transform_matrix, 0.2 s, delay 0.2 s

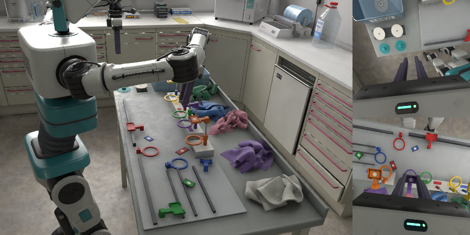R 464 -189 185, -18 6 -98, 31 95 1, 34. L 400 329 255, 0 0 -100, -31 -95 0, 24. Base. Camera -183 -1126 738, 48 73 -49, 85 -53 3
right matrix: -0.935 0.306 -0.178 0.464 0.299 0.952 0.064 -0.189 0.189 0.007 -0.982 0.185; gripper: 0.034
left matrix: 0.951 -0.310 0.002 0.400 -0.310 -0.951 0.002 0.329 0.001 -0.002 -1.000 0.255; gripper: 0.024
base: 0.000 0.000 0.000

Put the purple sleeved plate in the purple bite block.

right matrix: -0.935 0.306 -0.178 0.463 0.298 0.952 0.069 -0.190 0.190 0.011 -0.982 0.183; gripper: 0.049
left matrix: 0.951 -0.310 0.002 0.400 -0.310 -0.951 0.002 0.329 0.001 -0.003 -1.000 0.255
